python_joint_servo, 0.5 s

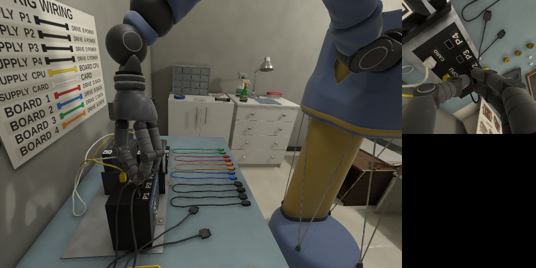R joints 155 48 119 85 23 38 67, 448 -1005 981, 26 7 -96, 52 83 20, 4, tips 0 -10 176, 15 13 178, -15 19 178. Torso joints 684. Base. Camera 787 -902 1231, -91 9 -41, 7 100 7
arm.servo_j([2.707, 0.841, 2.081, 1.491, 0.397, 0.662, 1.170])
arm.gripper.move(0.004)
arm.move_thumb(0.000, -0.010, 0.176)
arm.move_index(0.015, 0.013, 0.178)
arm.move_middle(-0.015, 0.019, 0.178)
torso.move(0.684)
base.move(0.000, 0.000, 0.000)

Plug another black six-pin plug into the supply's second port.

arm.servo_j([2.697, 0.845, 2.096, 1.481, 0.392, 0.663, 1.176])
arm.gripper.move(0.000)
arm.move_thumb(0.000, -0.007, 0.175)
arm.move_index(0.015, 0.009, 0.177)
arm.move_middle(-0.015, 0.017, 0.177)
